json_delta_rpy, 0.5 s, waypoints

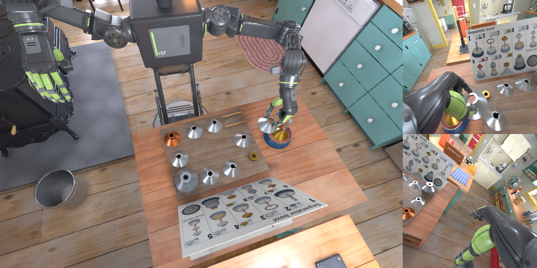R 368 -325 383, 0 0 -100, 100 0 0, 96, tips 15 -12 123, 21 106 124, 4 106 125, -13 107 122, -28 104 102. L 507 332 185, 14 -43 -89, -95 -30 -1, 16, tips 15 -25 124, 15 -67 125, 7 -44 67, -10 -42 60, -21 -41 54. Base. Camera 825 -18 827, -43 10 -90, 19 98 1

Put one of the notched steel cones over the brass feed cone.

{"right": {"position": {"x": -0.2, "y": 0.6, "z": 0.3}}, "left": {"position": {"x": -0.9, "y": 94.6, "z": 14.4}, "rotation": {"roll": -0.2, "pitch": 0.1, "yaw": 5.3}, "grip": 0.01, "thumb": {"thumb_x": 0.6, "thumb_y": -4.5, "thumb_z": -0.9}, "index": {"index_x": 1.3, "index_y": 5.1, "index_z": -1.0}, "middle": {"middle_x": -0.1, "middle_y": -0.2, "middle_z": -0.5}, "ring": {"ring_x": -0.1, "ring_y": 0.0, "ring_z": 0.0}, "little": {"little_x": 0.5, "little_y": 0.0, "little_z": 0.1}}, "base": {"forward": 0.0, "left": 0.1, "turn_left": 0.0}}
